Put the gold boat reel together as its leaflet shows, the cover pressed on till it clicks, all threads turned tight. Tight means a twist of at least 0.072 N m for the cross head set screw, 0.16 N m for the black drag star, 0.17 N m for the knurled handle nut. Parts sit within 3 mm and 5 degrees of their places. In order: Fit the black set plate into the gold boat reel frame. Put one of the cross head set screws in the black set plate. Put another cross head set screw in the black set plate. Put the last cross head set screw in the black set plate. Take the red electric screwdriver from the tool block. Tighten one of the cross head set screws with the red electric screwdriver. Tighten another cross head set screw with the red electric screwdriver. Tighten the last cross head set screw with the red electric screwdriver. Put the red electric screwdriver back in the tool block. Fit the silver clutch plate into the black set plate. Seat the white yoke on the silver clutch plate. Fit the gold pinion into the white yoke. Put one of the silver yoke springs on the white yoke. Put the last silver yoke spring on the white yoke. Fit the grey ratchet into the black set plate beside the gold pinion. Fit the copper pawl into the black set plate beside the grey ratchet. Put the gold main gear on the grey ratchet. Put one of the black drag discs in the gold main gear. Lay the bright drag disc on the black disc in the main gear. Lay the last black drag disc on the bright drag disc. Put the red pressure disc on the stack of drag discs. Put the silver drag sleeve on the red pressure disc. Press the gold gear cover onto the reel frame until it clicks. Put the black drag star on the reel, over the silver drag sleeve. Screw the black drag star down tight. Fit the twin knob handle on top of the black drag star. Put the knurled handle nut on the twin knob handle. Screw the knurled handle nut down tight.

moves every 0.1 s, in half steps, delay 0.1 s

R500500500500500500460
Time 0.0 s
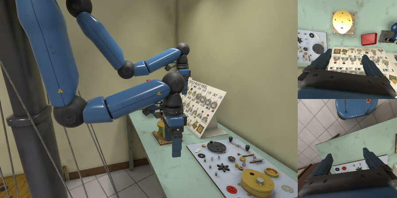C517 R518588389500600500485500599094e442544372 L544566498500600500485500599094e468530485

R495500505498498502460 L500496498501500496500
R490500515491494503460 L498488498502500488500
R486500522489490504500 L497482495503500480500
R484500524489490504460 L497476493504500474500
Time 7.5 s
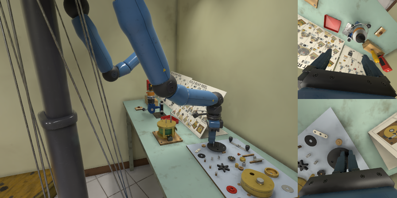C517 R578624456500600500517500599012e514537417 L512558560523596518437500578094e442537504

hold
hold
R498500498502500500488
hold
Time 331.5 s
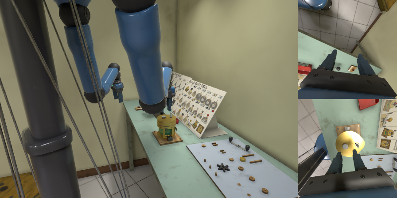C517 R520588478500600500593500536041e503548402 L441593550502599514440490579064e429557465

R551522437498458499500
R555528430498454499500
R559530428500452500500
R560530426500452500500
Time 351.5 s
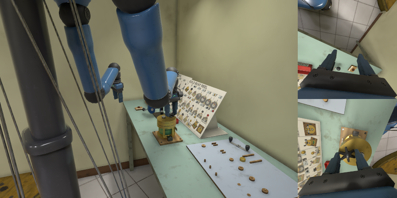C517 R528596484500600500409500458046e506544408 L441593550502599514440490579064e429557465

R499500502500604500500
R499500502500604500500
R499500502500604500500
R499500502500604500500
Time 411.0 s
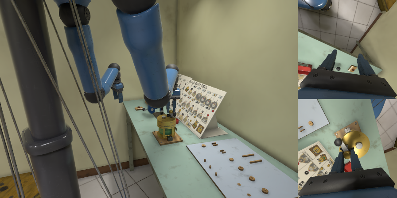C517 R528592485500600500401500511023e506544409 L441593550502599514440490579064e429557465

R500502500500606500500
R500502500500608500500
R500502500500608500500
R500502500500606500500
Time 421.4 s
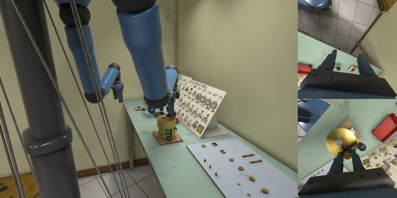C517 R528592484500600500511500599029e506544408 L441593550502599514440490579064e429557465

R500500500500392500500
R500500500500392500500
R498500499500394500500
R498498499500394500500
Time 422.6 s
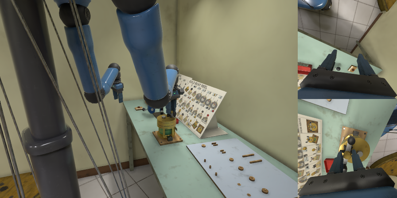C517 R528592485500600500429500429029e506545408 L441593550502599514440490579064e429557465

R497498501500394500500
R500500500500392500500
R501500498500392500500
R500498500500394500500
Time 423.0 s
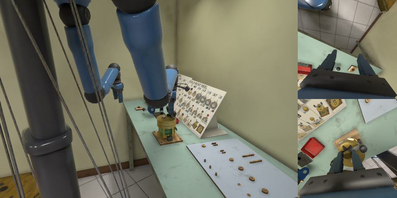C517 R528592485500600500505500400029e506544408 L441593550502599514440490579064e429557465

R500498500500410500500
R500500500500438500500
R500500500500466500500
hold
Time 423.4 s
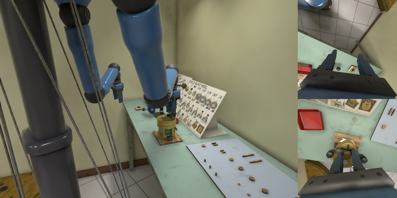C517 R528592485500600500567500426029e506544408 L441593550502599514440490579064e429557465

hold
hold
R498500499500500500471
hold
hold
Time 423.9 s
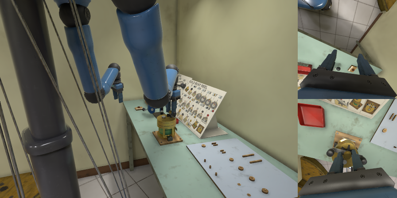C517 R528592485500600500569500428029e506544408 L441593550502599514440490579064e429557465

hold
R500498500
hold
R500498500500524500500
R500498500502564501500
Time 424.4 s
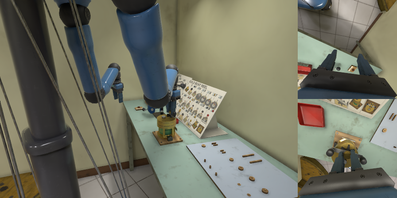C517 R528592484500600500567500426023e506544408 L441593550502599514440490579064e429557465

R500498500502592501500
R500498500500600500500
R500498500500602500500
R500498500500602500500
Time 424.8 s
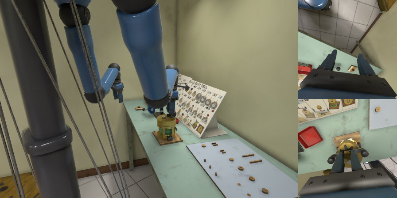C517 R528592484500600500504500400023e506544408 L441593550502599514440490579064e429557465

R500498500500602500500
R500498500500602500500
R500498500500600500500
R500498500500600500500
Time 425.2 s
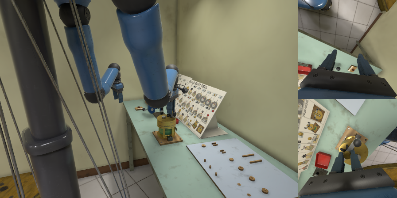C517 R528592485500600500440500420023e506544408 L441593550502599514440490579064e429557465

R500498500500602500500
R500500500500602500500
R500500500500602500500
R500498500500602500500
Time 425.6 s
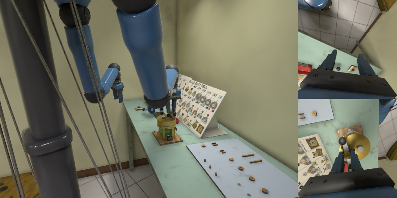C517 R528592485500600500401500486023e506544408 L441593550502599514440490579064e429557465

R500498500500600500500
R500500500500600500500
R500500500500602500500
R500500500500602500500
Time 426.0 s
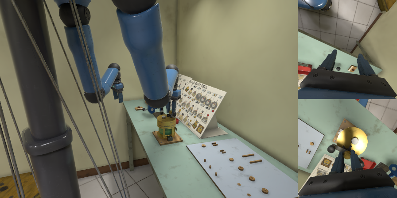C517 R528592485500600500426500567023e506544408 L441593550502599514440490579064e429557465

R500500500500602500500
R500500500500602500500
R500500500500602500500
R500500500500600500500
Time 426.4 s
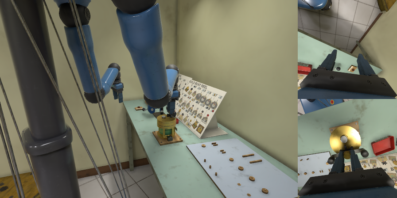C517 R528592485500600500486500599023e506544408 L441593550502599514440490579064e429557465

R500500500500600500500
R500500500500602500500
R500500500500602500500
R500500500500602500500
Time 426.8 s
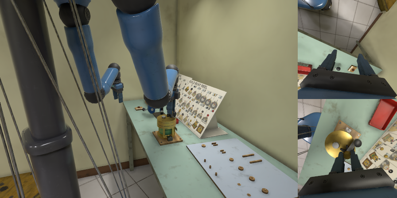C517 R528592484500600500560500580023e506544408 L441593550502599514440490579064e429557465

R500500500500602500500
R500500500500602500500
R500500500500576500500
R500500500500536500500
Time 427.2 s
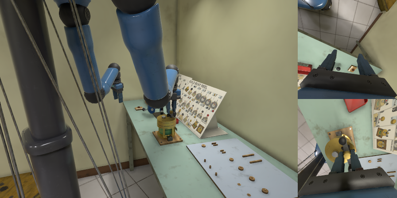C517 R528592484500600500599500514023e506544408 L441593550502599514440490579064e429557465

hold
hold
R500500500500500500510
R500500500500500500506
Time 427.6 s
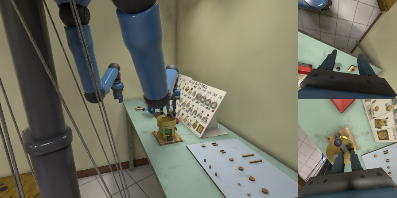C517 R528592484500600500600500498023e506544408 L441593550502599514440490579064e429557465

hold
hold
R500498500500492500500
R500498500500454500500
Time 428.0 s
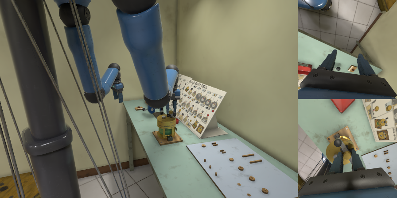C517 R528593484500600500600500499029e506544408 L441593550502599514440490579064e429557465

R500498500500414500500
R500500500500396500500
R500500500500394500500
R498500499500394500500
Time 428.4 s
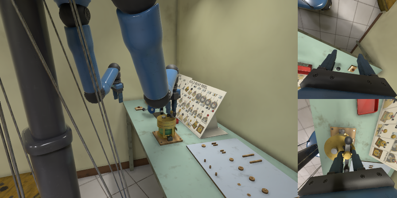C517 R528592485500600500580500559029e506544408 L441593550502599514440490579064e429557465

R498498499500392500500
R500498500500394500500
R500500500500394500500
R500500500500394500500
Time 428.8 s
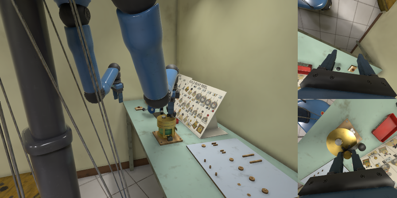C517 R528592485500600500511500599029e506544408 L441593550502599514440490579064e429557465

R500500500500394500500
R500500500500394500500
R501498498500394500500
R501498498500394500500
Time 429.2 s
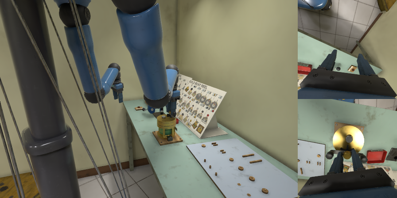C517 R528592485500600500435500576029e506544408 L441593550502599514440490579064e429557465

R500500500500394500500
R498500499500392500500
R498498499500394500500
R500500500498394499500
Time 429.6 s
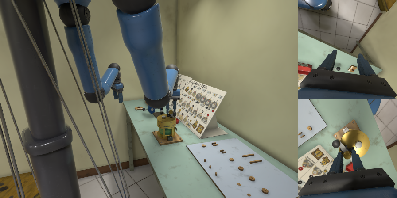C517 R528592484499600500400499503029e506544408 L441593550502599514440490579064e429557465

R500500500501394498500
R500498500500394500500
R500498500500394500500
R500500500500394500500
